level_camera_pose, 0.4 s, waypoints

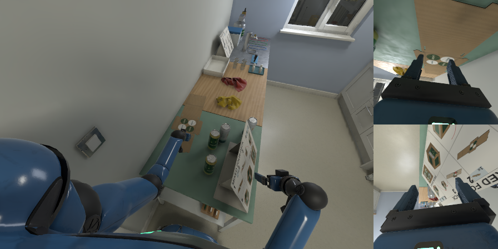R 367 654 251, -1 82 58, -100 0 -1, 94. L -11 842 611, 18 78 60, -96 0 28, 60. Base. Camera 918, 0 76 65, 100 0 0
R592664313499582558400500499094 L497711403518578560404500528060 B500500500

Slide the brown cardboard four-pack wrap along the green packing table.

L489720400516579560403500525060
